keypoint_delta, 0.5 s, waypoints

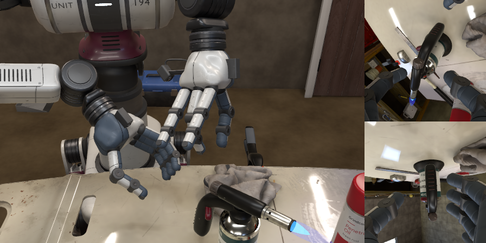R -52 516 555, 64 55 -54, 64 1 77, 58, tips 0 -39 145, 23 37 146, 0 37 146, -23 37 146. L 46 414 535, 4 86 -50, 57 39 72, 49, tips 0 35 145, 23 -102 130, 0 -32 146, -23 -102 130. Camera 675, 0 57 82, 100 0 0

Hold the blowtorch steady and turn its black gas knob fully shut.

R505507503506489494509488503t500500500i500501500m500501500r500501500 L493500497501499494487495496t500500500i500500500m500500500r500500500
